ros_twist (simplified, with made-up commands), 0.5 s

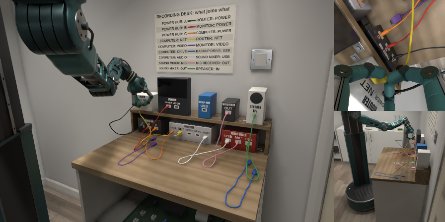R 218 618 168, 16 25 -95, -99 6 -15, 9, tips 0 -15 138, 5 3 131, -15 9 139. Base. Camera 261 -478 430, 8 96 -26, 100 -8 -2

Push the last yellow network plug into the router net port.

twist: {linear: {x: 0.000, y: 0.002, z: 0.000}, angular: {x: 0.00, y: 0.00, z: 0.00}}
gripper: {position: 0.000}
thumb: {thumb_x: 0.000, thumb_y: 0.000, thumb_z: 0.000}
index: {index_x: 0.000, index_y: 0.000, index_z: 0.000}
middle: {middle_x: 0.000, middle_y: 0.000, middle_z: 0.000}
cmd_vel: {linear: {x: 0.000, y: 0.000}, angular: {z: 0.000}}
